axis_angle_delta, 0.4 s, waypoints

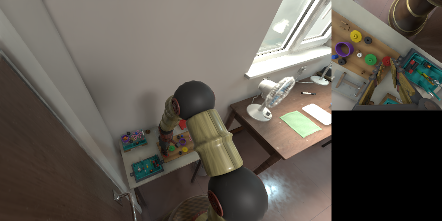R 505 96 63, 0 0 -100, -75 66 0, 25. Camera 56 179 978, 66 -12 -74, -17 -99 0

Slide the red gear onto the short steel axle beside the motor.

position: 0.0 0.1 -2.9; rotation: 0.03 0.98 0.19 0.1
